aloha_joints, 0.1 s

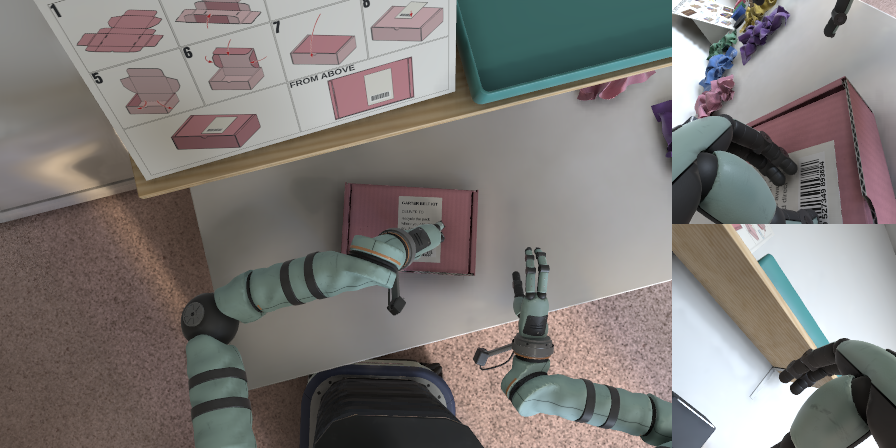R joints 32 61 -55 142 95 94 -114, 478 -190 123, 90 3 -44, 44 -5 90, 70, tips 13 -3 105, 18 80 105, 3 80 105. L joints 71 33 -44 106 85 -92 42, 512 -20 82, 0 0 -100, -53 85 0, 31, tips 13 -18 104, 18 -61 106, 3 -62 105. Torso joints 141. Base. Camera 438 121 1184, 9 0 -100, 3 -100 0
[1.232, 0.576, -0.767, 1.859, 1.476, -1.603, 0.738, 0.39, 0.013, -0.018, 0.104, 0.018, -0.061, 0.106, 0.003, -0.062, 0.105, 0.555, 1.068, -0.967, 2.477, 1.655, 1.647, -1.995, 0.87, 0.013, -0.003, 0.105, 0.018, 0.080, 0.105, 0.003, 0.080, 0.105, 0.141, 0.000, 0.000, 0.000]

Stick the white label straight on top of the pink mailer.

[1.258, 0.629, -0.748, 1.895, 1.551, -1.636, 0.762, 0.55, 0.013, -0.009, 0.104, 0.019, -0.071, 0.106, 0.003, -0.072, 0.106, 0.555, 1.067, -0.966, 2.480, 1.653, 1.648, -1.999, 0.87, 0.013, -0.003, 0.105, 0.018, 0.080, 0.105, 0.003, 0.080, 0.105, 0.141, 0.000, 0.000, 0.000]
